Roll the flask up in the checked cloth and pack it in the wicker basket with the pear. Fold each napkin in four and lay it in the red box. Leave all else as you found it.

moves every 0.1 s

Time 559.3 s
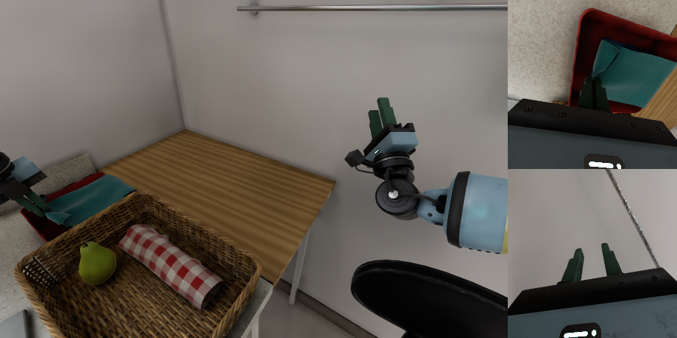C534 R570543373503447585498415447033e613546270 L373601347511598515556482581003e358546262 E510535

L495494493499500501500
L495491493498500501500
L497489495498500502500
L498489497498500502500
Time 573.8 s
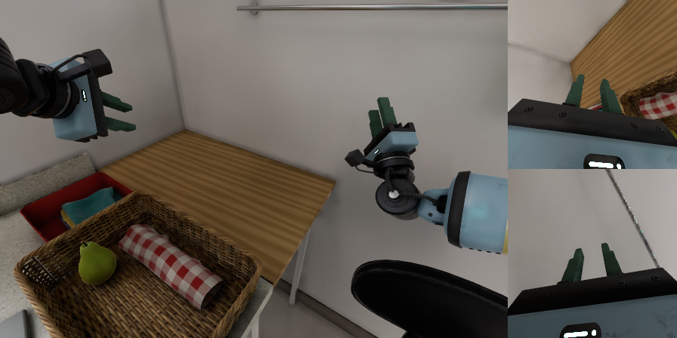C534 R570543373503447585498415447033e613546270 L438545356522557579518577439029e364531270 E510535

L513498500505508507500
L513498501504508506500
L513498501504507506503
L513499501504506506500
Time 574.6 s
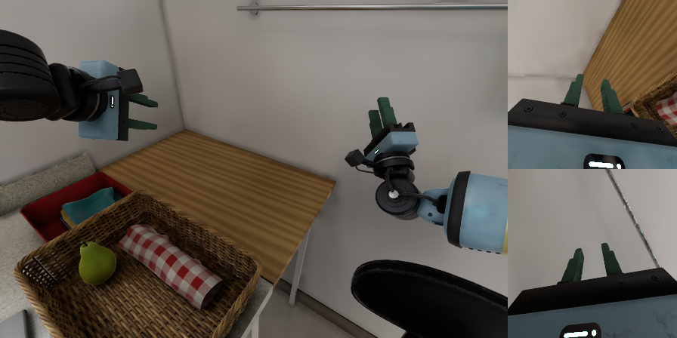C534 R570543373503447585498415447033e613546270 L450544357527552581492585449032e368528275 E510535

L514498500503502506500e509492509
L515499501504501505500e509494510
L515499501504500505500
L516499502505500504500
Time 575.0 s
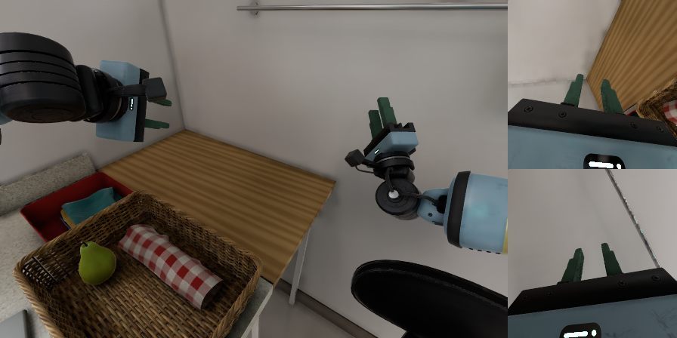C534 R570543373503447585498415447033e613546270 L457543357524549584484587454032e372524279 E510535

L518498504506500503500
L520498505508499502500
L523498506509499501500
L524498508510499501500
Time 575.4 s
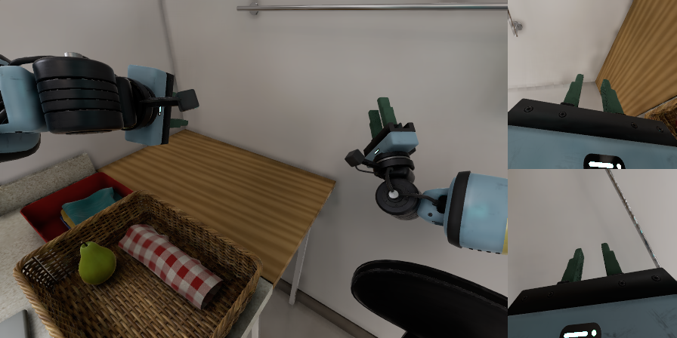C534 R570543373503447585498415447033e613546270 L466543360522539590482592465032e379522286 E510535

L525497509512499500500
L527497509513499498500e523499519
L529496510514499497500e527499520
L529496512515498497500
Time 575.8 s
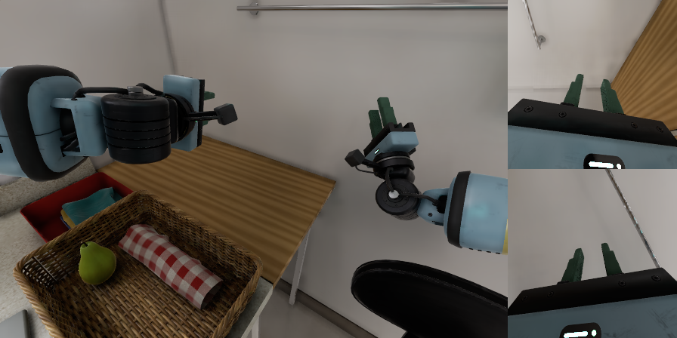C534 R570543373503447585498415447033e613546270 L478541364521519596486598484032e390521294 E510535

L530496512515498497500
L531496512516498496500
L531495512516497496500
L532496512517497496500
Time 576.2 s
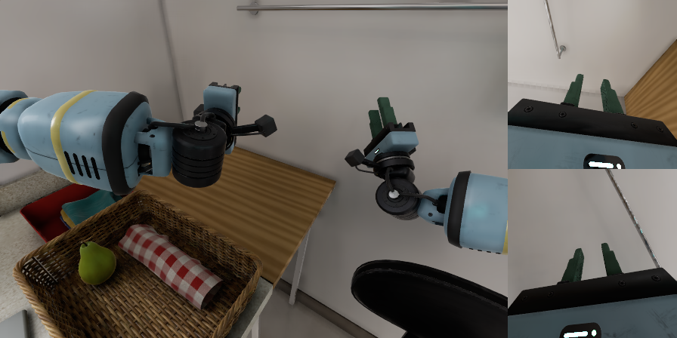C534 R570543373503447585498415447033e613546270 L492539369517494598492599507032e405525304 E510535

L533495512518497495500e543510517
L533496512517496494500
L533495512517496494500
L531496511517496495500
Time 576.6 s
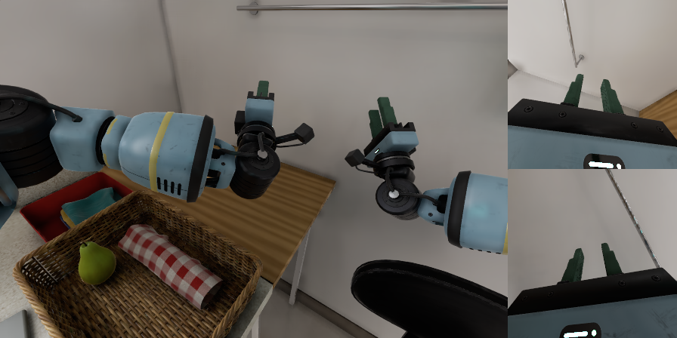C534 R570543373503447585498415447033e613546270 L507537375510468594499594533032e425532310 E510535

L528496510515496495500
L521497507511497496500
L514498504507498498500
L506499501504498499500
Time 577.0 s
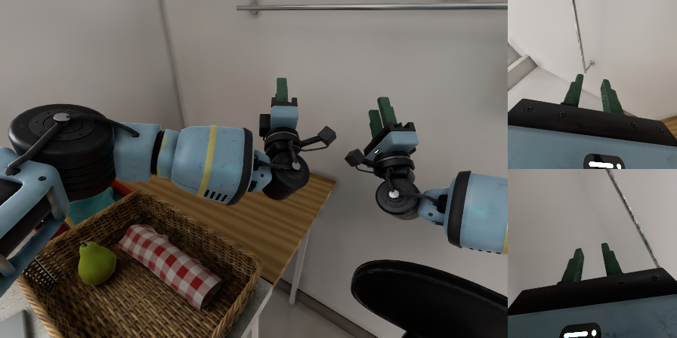C534 R570543373503447585498415447033e613546270 L515536377504453588502588547032e440538312 E510535

L501500500
hold
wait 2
B500500499
B500499493
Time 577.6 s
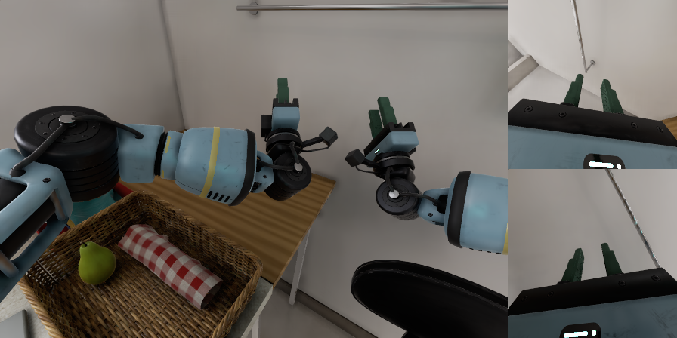C534 R570543373503447585498415447033e613546269 L515536377503453588502588547032e441538312 E510535

B499497481
B498495466
B497493453
B496492443
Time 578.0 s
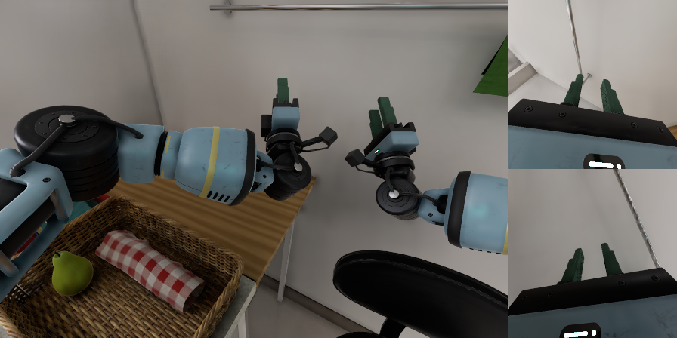C534 R570543373503447585498415447033e613546269 L515536377503453588502588547032e442538312 E510535

B495491436
B495490431
B495490428
B495490428
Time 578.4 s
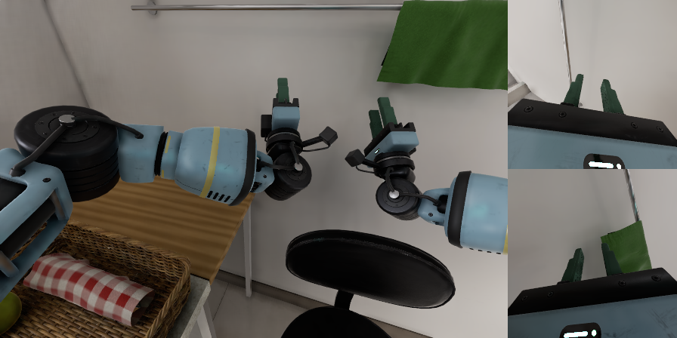C534 R570543373503447585498415447033e615546266 L515536377503453588502588547032e445538313 E510535

B495491432
B495492438
B496493447
B498494458
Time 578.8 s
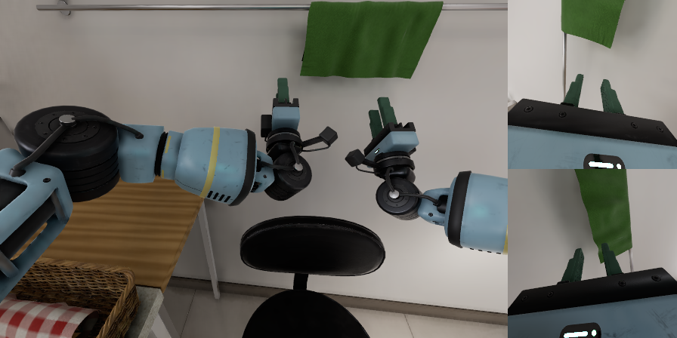C534 R570543373503447585498415447033e613546270 L515536377503453588502588547032e441538312 E510535

B499496471
B499498484
hold
hold
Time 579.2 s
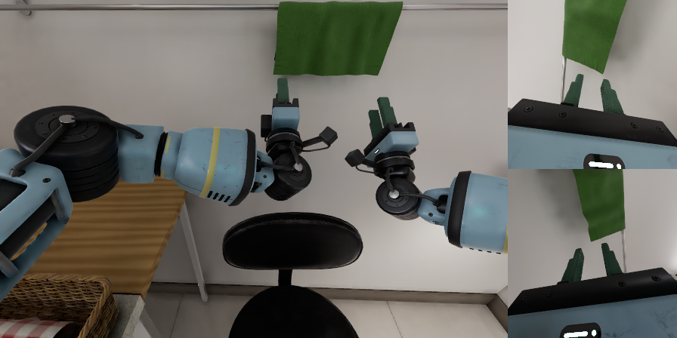C534 R570543373503447585498415447033e613546270 L515536377503453588502588547032e441538312 E510535

hold
hold
hold
hold
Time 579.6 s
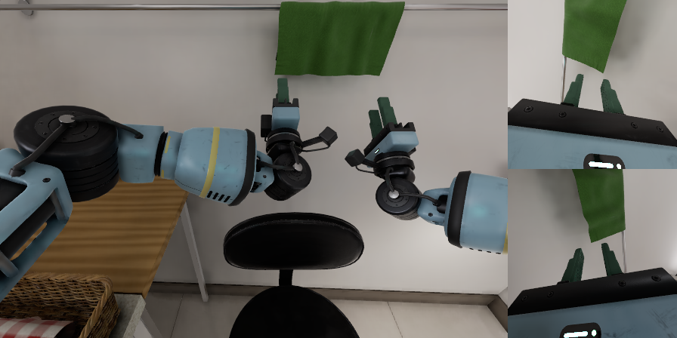C534 R570543373503447585498415447033e613546269 L515536377503453588502588547032e441538312 E510535

hold
hold
R500499502501500500500 L500500502501500500500
R501497505502500500500 L501500505502500500500
R501495510503500500500 L502501509504500500500
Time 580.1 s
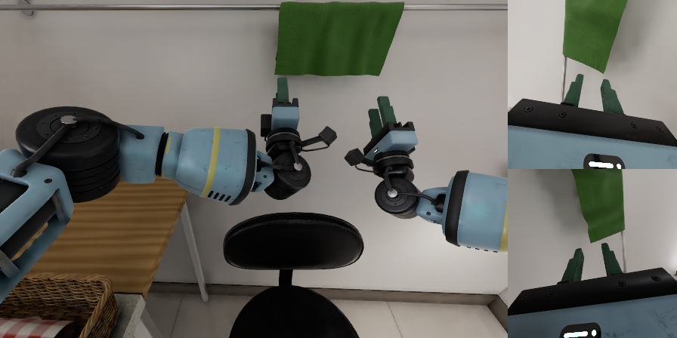C534 R570543374503446584498416446033e612547270 L515536378503452588502588548032e442539312 E510535

R501494513504500500500 L502501513506500500500
R502493515505500500500 L502500515507501500500
R503493516506500500500 L502500515508501500500
R502493516506500500500 L502500515508500500500
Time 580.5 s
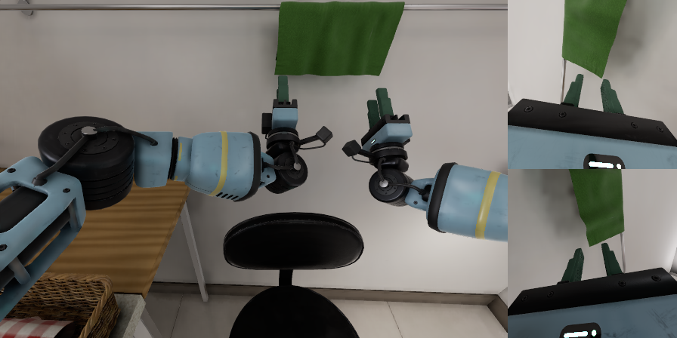C534 R571539380503440580498420440033e607549274 L516536384504442582503582557032e446543312 E510535

R501493515505501500500 L502501515507500500500
R502492514505501500500 L502500514507500500500
R502493514505500500500 L502501513507501500500
R502495511504500499500 L501500510505501500500
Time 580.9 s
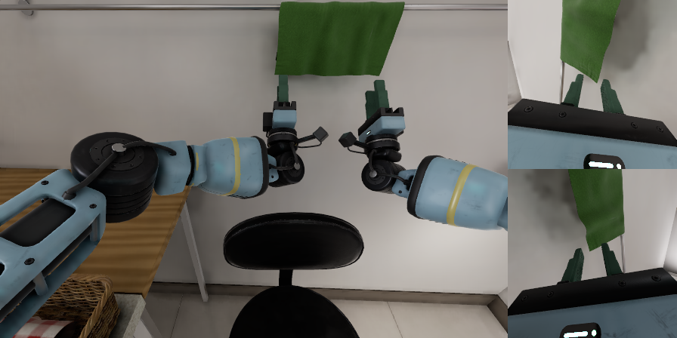C534 R572536387504433574497426433033e600551279 L517536391504434575503575566032e453548311 E510535

R501497506e491498506 L501500506502500500500
R500499502501500500500 L501499502501500500500
L500500500
hold
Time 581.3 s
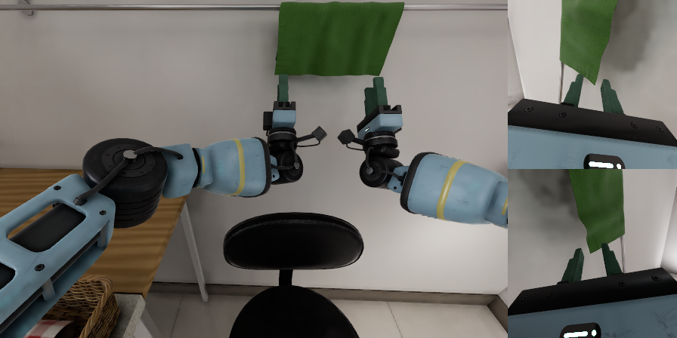C534 R572535389503431573497427432033e598551280 L517536392504432573503573568032e455549310 E510535

hold
R501498502 L500499502
R501497503 L500497503
R500495505 L500496504
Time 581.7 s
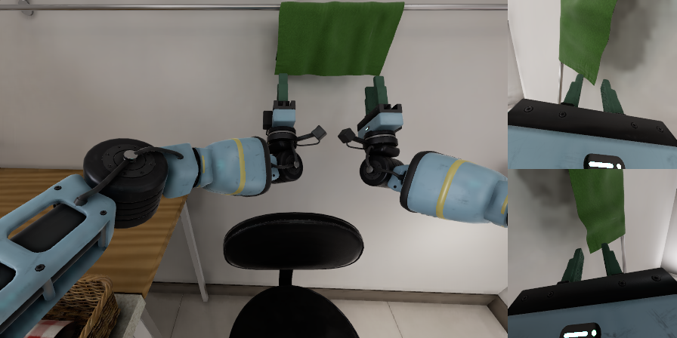C534 R572535389503432573497427432033e597550280 L517536393504432573503573568032e455549310 E510535

R499494507 L500494506
R499492509 L500492508
R500492509500500500497 L501492508
R501492509 L501493508
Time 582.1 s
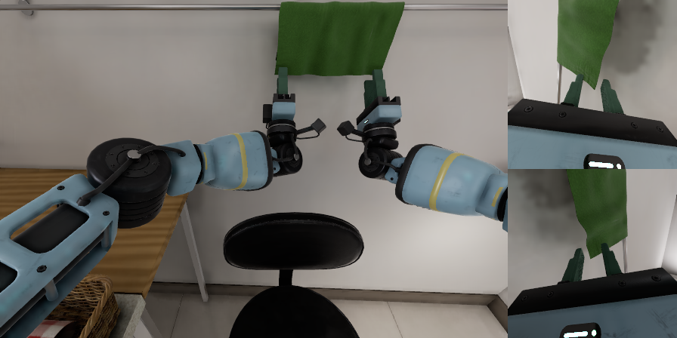C534 R572531393503431573497427432030e594550282 L517532396504432573503573568032e457549310 E510535

R501492508 L500493508500500500497
R501492508 L500493508
R500493508 L501493507
R500495506 L501495505
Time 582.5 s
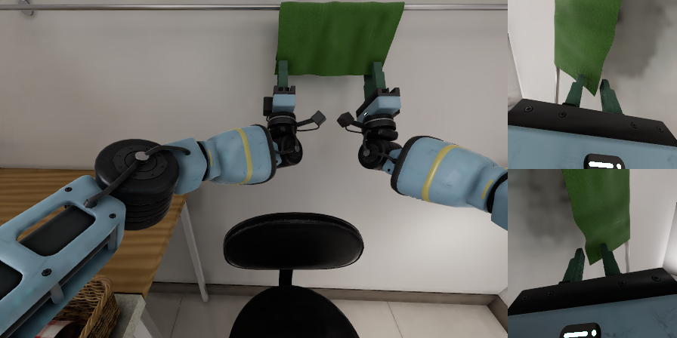C534 R572528397503431573497427431030e590549284 L518529400504432573503573568029e460549309 E510535

R500497504 L500497504
hold
hold
R501500500500500500470 L500500500500500500471
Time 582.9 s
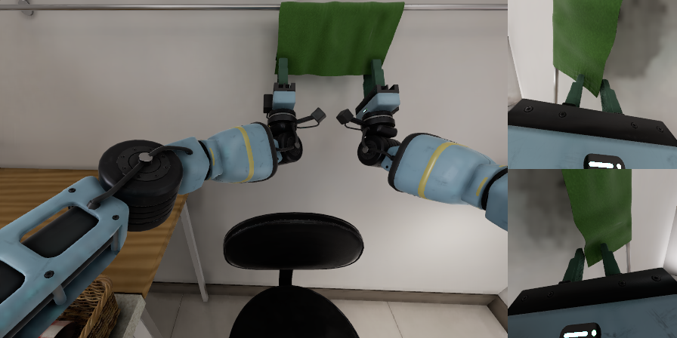C534 R572527398503432573497427432030e589549284 L518528401504432573503573568029e461549309 E510535

hold
hold
hold
hold
